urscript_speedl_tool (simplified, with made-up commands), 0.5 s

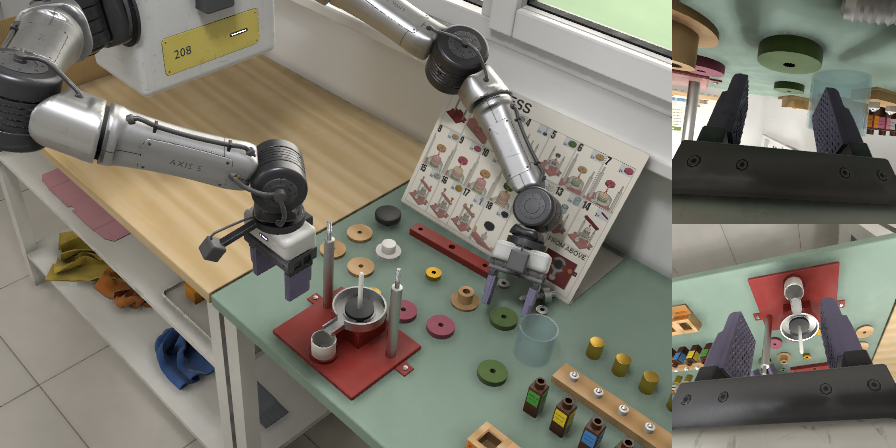R -63 746 808, 0 100 0, -68 0 73, 60. L 317 949 962, -30 74 -60, 89 -1 -46, 59. Base. Camera 994, 1 63 78, 100 -2 0

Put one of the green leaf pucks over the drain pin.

right: speedl(in_tool([0.000, 0.000, 0.000, 0.00, 0.00, 0.00]), a=5)
right: rq_move(91)
left: speedl(in_tool([0.026, 0.001, 0.033, 0.00, 0.00, 0.00]), a=5)
left: rq_move(95)
set_base([0.000, 0.000, 0.000])
